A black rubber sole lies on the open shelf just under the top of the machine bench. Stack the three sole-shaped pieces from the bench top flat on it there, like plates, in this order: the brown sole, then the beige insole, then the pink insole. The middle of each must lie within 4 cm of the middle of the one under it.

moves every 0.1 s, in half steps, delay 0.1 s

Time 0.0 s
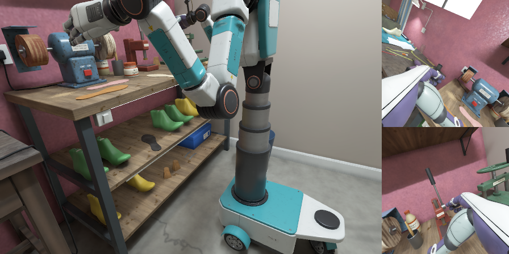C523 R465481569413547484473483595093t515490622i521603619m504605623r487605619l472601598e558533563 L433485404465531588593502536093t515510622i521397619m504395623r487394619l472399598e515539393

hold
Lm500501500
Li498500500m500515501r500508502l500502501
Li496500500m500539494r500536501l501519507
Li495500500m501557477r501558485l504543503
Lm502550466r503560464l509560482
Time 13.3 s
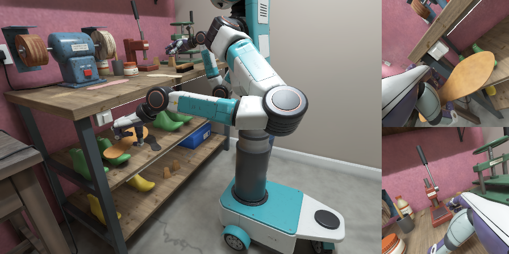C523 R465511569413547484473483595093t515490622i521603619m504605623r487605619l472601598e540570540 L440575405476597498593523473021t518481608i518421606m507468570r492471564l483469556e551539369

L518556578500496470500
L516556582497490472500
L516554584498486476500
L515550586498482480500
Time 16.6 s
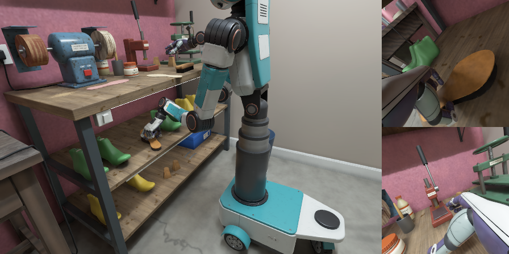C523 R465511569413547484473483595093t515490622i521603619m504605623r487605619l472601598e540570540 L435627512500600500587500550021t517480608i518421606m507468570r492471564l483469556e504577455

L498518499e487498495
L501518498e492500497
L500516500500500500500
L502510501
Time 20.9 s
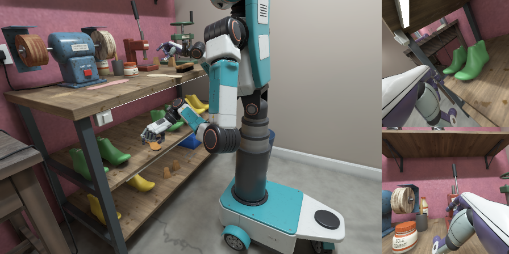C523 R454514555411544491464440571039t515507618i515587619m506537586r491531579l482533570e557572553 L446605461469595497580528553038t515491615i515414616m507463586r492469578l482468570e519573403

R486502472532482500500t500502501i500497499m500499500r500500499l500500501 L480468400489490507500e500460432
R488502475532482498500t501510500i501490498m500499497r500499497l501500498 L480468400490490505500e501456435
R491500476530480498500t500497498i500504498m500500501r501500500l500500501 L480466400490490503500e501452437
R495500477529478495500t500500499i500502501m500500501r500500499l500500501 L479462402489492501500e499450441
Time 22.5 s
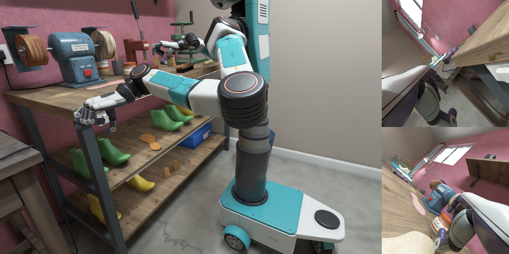C523 R452518536436575484431435468023t516519607i516579606m507537586r492532578l483532568e560530598 L420551391462590480582543538038t515491615i515414616m507463586r492469578l482468570e524527359

R508508490516474478500 L463412545498534499500
R508508490516474478500 L466424562497536497500
R508510490514474477500 L468438580496536494500
R508510490512474477500 L471452590496536494500
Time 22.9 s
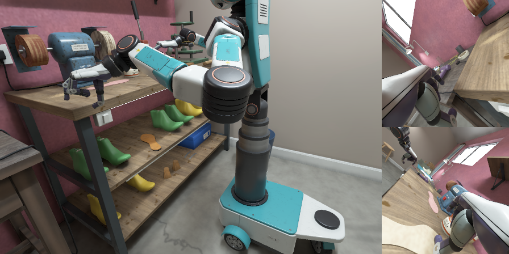C523 R454521534453586483430452447038t515509615i515586616m507537586r492532578l482532571e557516602 L412533403459591488590542515038t515491615i515414616m507463586r492469578l482468570e515523358

R507512492511474474500 L475468597498534493500e424456506
R507512492509474474500 L477478602499532491500e417450514
R508514490507474473500 L481488605498530489500e415448519
R507514492507474475500 L482492606498530487500e418442523
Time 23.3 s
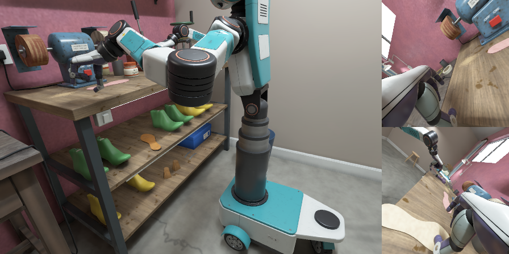C523 R456523532471594483434467432038t515509615i515586616m507537586r492532578l482532571e550510601 L407527422463593495593537493038t515491615i515414616m507463586r492469578l482468570e497513359

R506514494505474474500 L486496607501530485500
R506516494503476473500 L489500606501530484500
R505514493503480478500 L491500607503528484500
R504510495502484482500 L493500607505528485500
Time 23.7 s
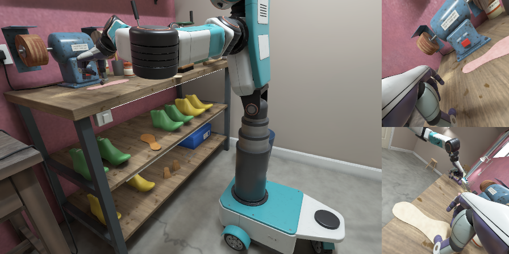C523 R459528530496598483445484418038t515509615i515586616m507537586r492532578l482532571e541508597 L404527449475597503592524469038t515491615i515414616m507463586r492469578l482468570e479500366

L495500606508528484500
R500502500 L496500602508528482500
R502500501500500500500 L497500588510524482500
L498498567509518486500
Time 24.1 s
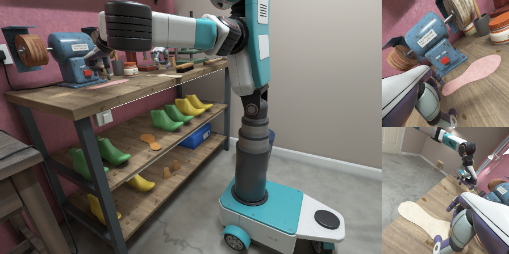C523 R459529530502599484449487415038t515509615i515586616m507537586r492532578l482532571e537508596 L403527472490599511586514451038t515491615i515414616m507463586r492469578l482468570e465488378

L498498535506510494500
L501498511
R501498498
hold
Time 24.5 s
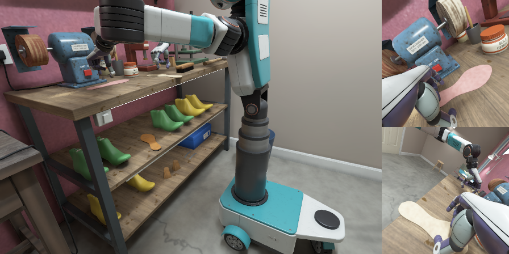C523 R459529530503599484449487415038t515509615i515586616m507537586r492532578l482532571e537508596 L403527479495599515583512446038t515491615i515414616m507463586r492469578l482468570e460483383

R503500499502500501500
R512510489508502501500
R522520480516504501500
R521524482520504503500
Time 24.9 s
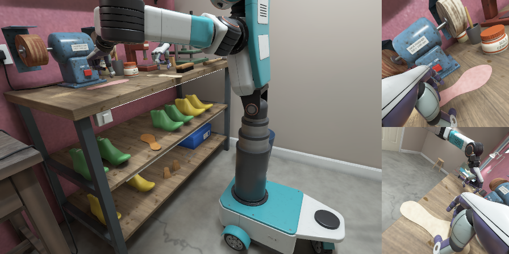C523 R460530529502599486448489415038t515509615i515586616m507537586r492532578l482532571e537508596 L403527479495599515583512446038t515491615i515414616m507463586r492469578l482468570e460483383

R515526488520504503500
R506528494512502502500
R503528497
R502528501
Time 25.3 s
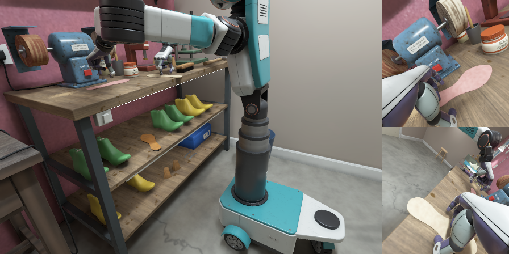C523 R464537527500600499446500416038t515509615i515586616m507537586r492532578l482532571e537507596 L403527479495599515584513446038t515491615i515414616m507463586r492469578l482468570e460484383

R500522500
R500524500
R500526500t500503497i500498497
Rt500507493i500495493
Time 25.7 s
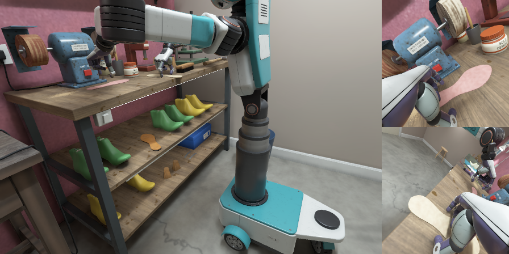C523 R464538527500600500446500416038t515508614i515587616m507537586r492532578l482532571e538508596 L403527479495599515583513446038t515491615i515414616m507463586r492469578l482468570e460483383

R500526500i500494493
Rt501506496i501493493
Rt501505498i501491496
Rt501500500i501492498
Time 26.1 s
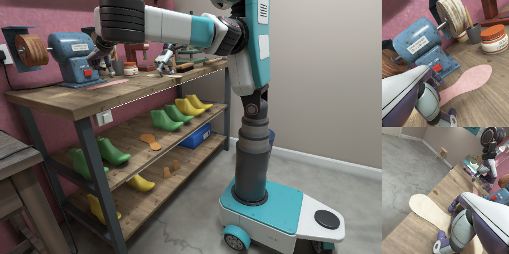C523 R464540526500600499446499416027t515517607i516581607m507537586r492532578l482532571e538509596 L403527479495599515584513446038t515491615i515414616m507463586r492469578l482468570e460484383

Ri501495499
Rt500497501i501495500
Ri501495500 L500500500
Rt501504500i500497499
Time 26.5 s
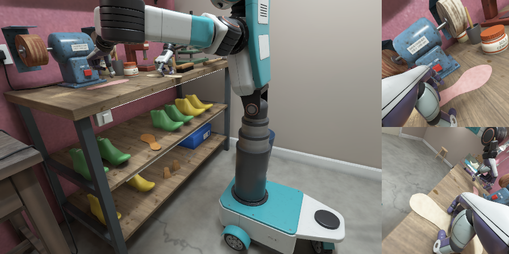C523 R463540526500600500446500416024t515517607i517575606m507537586r492532578l482532571e538509596 L403527479495599515584513446038t515491615i515414616m507463586r492469578l482468570e460484383

Rt502513497i502489495m500498497r500499496l501499497
Rt502521494i503482491m500498496
Rt503523493i504478489m500498496r500499496l502499496
R501506498m500498496r500499496l502500496
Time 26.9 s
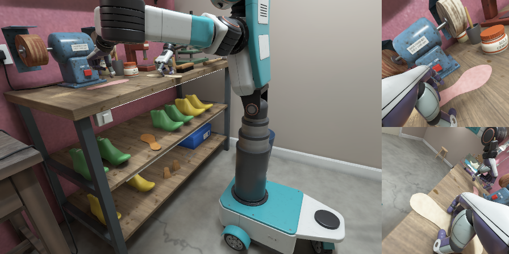C523 R464541527500600500446500416022t516518606i517576605m507535583r492531575l482531568e538509596 L403527479495599515584513446038t515491615i515414616m507463586r492469578l482468570e460484383

Ri504477489m500498496r500499496l502500496
R501504498m500499496r500499496l501499496
R501500498m500499496r500499496l501499496
R501498498m500499496r500499496l501499496
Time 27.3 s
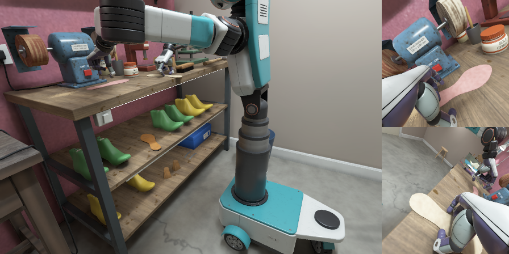C523 R464540527500600500446500416021t516518607i518576605m507533578r492530571l483531563e538509596 L403527479495599515584513446038t515491615i515414616m507463586r492469578l482468570e460484383

R501494498t502523492m500499496r500499496
R500488500m500499496r500499496l500500498
R500480500m500500496r500499496
R502474501
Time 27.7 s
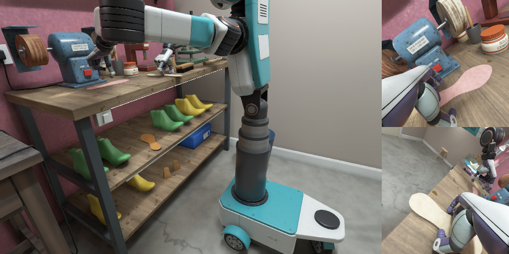C523 R463539527500600499446500416020t517518608i518576605m507532573r492528567l483530559e538509596 L403527479495599515584513446038t515491615i515414616m507463586r492469578l482468570e460484383

R502466501t502523490m500500497r499500497l500501499
R500458500
R501456498
R501472498
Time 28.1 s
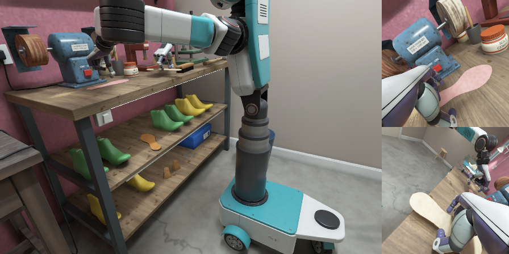C523 R463531527500600499446500416020t518519608i518576605m507532570r492528565l483531557e537505596 L403527479495599515584513446038t515491615i515414616m507463586r492469578l482468570e460484383

R500490500
hold
hold
R525480500498490506500e518490510
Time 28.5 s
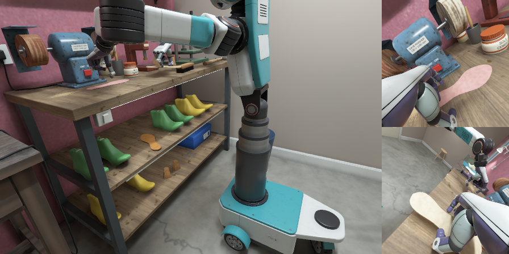C523 R463528527500600499446500416020t518519608i518576605m507532570r492528565l483531557e536504596 L403527479495599515584513446038t515491615i515414616m507463586r492469578l482468570e460484383

R552460501497482509500
R573450504494474513500
R584452508494468513500
R588460514494466513500
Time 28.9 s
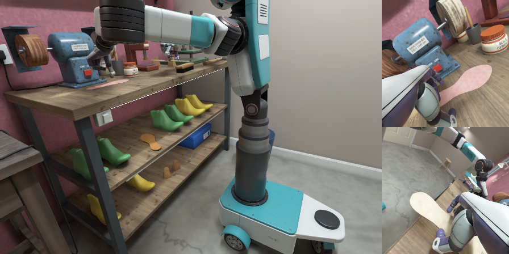C523 R473521527494600496457494410020t518519608i518576605m507532570r492528565l483531557e543502599 L403527479495599515583513446038t515491615i515414616m507463586r492469578l482468570e460484383

R589468518492466510500
R590482522493464508500t499523490i503478490m500501500r500501498
R591494525495462509500
R591508529495462507500e580512513
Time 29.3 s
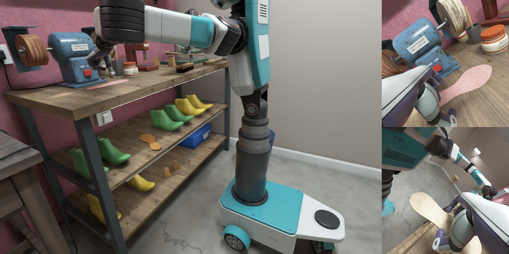C523 R492514530486598489483487402020t518519608i518576605m507532570r492529564l483531557e558504604 L403527479495599515584513446038t515491615i515414616m507463586r492469578l482468570e460484383

R592520534496464505500 Le498508499
R591534536499466504500
R591548538499466502500
R585558536499470502500
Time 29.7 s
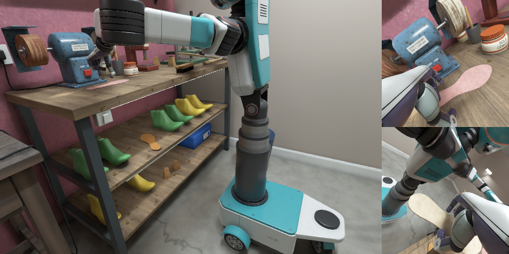C523 R512518537484597483511484402020t516519608i519576606m507533570r492529564l483531557e577507606 L403527479495599515584512446038t515491615i515414616m507463586r492469578l482468570e460485383

R580566532501474503500
R575574528504480501500
R570580524504486499500
R566584518504490499500
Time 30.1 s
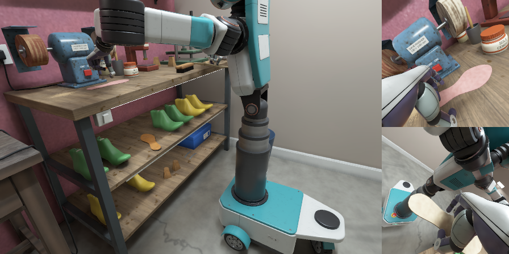C523 R532535545486597481531486406020t516519608i519576606m507533570r492529564l483531557e598508604 L403527479495599515583512446038t515491615i515414616m507463586r492469578l482468570e460485383

R559588514504494499500
R551594507504498499500t503514493i501486495r500500499
R542598500504502499500t503509497
R529578495504506499500t500487506i497505508m500504517r499502514l499502514
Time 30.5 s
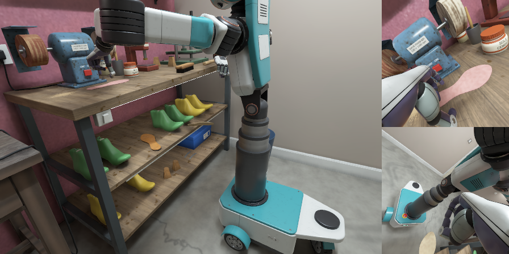C523 R543553548487598482534488407000t517542598i521553596m507533570r492529564l483531557e613502599 L403527479495599515584513446038t515491615i515414616m507463586r492469578l482468570e460485383

R511536498t499490504i497502505
R503506499t499495503i497500503l500502511
R500498500t500502501i500497500
Rt500504500
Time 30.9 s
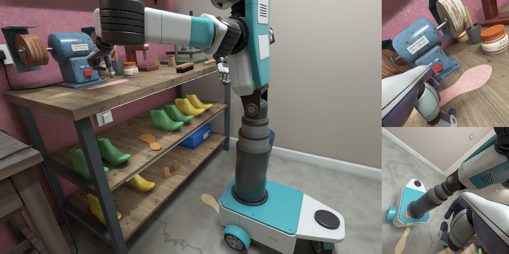C523 R546563547486598485532490406000t517534604i520554602m507536586r491531578l482532570e616501598 L403527479495599515584513446038t515491615i515414616m507463586r492469578l482468570e460485383

R500500500t500504500i500502501
R507500515501504496500t500499500i499508502 L512496485499506504500
R518500540505508491500t500494500i498511502 L528492461497514508500
R540496556508514488500t500491501i498512502 L545490437496520511500
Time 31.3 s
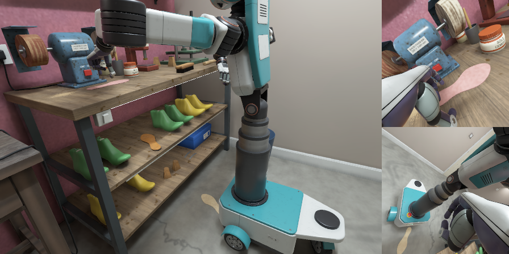C523 R547563550488598486530490405000t517537604i519558604m507537587r491531578l482532570e617501598 L405526477493599515581514444038t515491615i515414616m507463586r492469578l482468570e461485382

R562492559510522482500t499491499i498511501 L556490422495524515500
R578486555505524479500t499490502i499511501 L563492416494528517500
R585482548497524478500t499489503i499511500 L564496412493528519500
R589482543489522477500t499488503i498511503 L562502411495526520500e609582447
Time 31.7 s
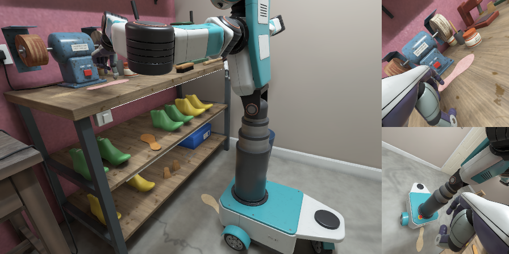C523 R562561563500600491513491401015t517525605i517572605m507537587r491531578l482532570e627486592 L417525460484598513567521429038t515491615i515414616m507463586r492469578l482468570e477498367

R591484542483518477500t499488507i498511508 L562510411497528520500e617582460
R578486538479514480500t499490509i499506509 L563520416497528520500
R560488529482510483500t499493507i499505507 L565532421497528522500
R538494517489506490500 L564550431495528521500
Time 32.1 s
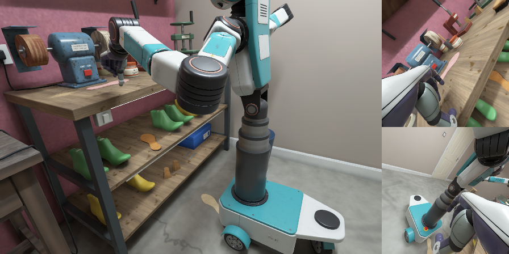C523 R580558571513597477497477403035t515510614i515584614m507537587r491531578l482532570e632473584 L430528441471594516547529417038t515491615i515414616m507463586r492469578l482468570e502518359

R517498506496502494500i500502501 L561568445495528520500
R502500501499500497500 L554582461495528515500e605552519
R498500499 L548590476495526513500e590538522
L546596490494524511500
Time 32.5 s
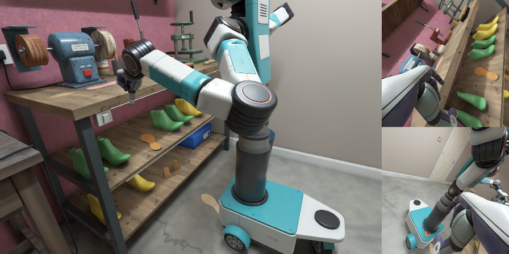C523 R584557572516595473495474404038t515508615i515586616m507537587r491531578l482532570e633472583 L442543431461590520524531408038t515491615i515414616m507463586r492469578l482468570e529533361

L542598500495522509500
L533588507495518507500
L526570511496514505500
L516544508497510503500
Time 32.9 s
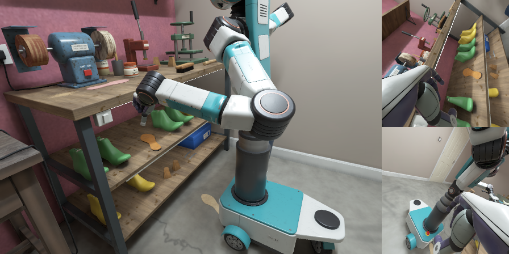C523 R584557572516595473495474404038t515508615i515586616m507537587r491531578l482532570e633472583 L451563431458588523508529405038t515491615i515414616m507463586r492469578l482468570e543540367

L508518503
hold
hold
hold
R500506500 L500506500
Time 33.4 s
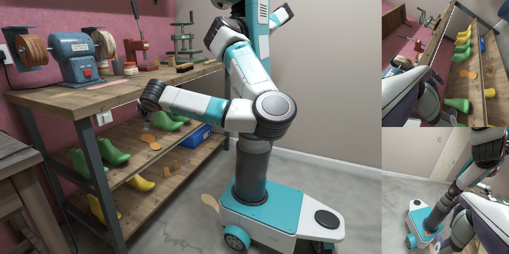C523 R584557572516595474495474404038t515508615i515586616m507537587r491531578l482532570e633472584 L452567432458587524505528404038t515491615i515414616m507463586r492469578l482468570e545542369

R500516500e497518501 L500518500e502520507
R500528500e496526501 L500528500e502538511
R500538500e491530501 L500536500e502546513
R499544502501500498500e489534502 L500544500e504546514
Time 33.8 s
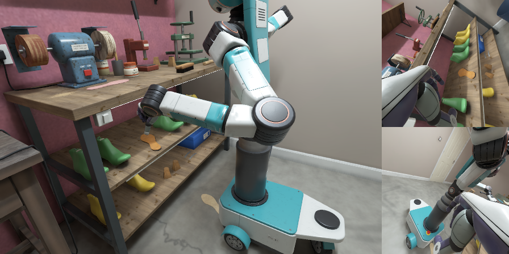C523 R584561572516595473495474404038t515508615i515586616m507537587r491531578l482532570e632475584 L452571432458588523505528404038t515491615i515414616m507463586r492469578l482468570e545546370

R500552500e487538506 L500554500499500497500e503548516
R500548500e488534504 L500548500e503544516
R500540500e490530503 L501540498500500500500e504538512
R500536500e491526501 L500536500e505534510
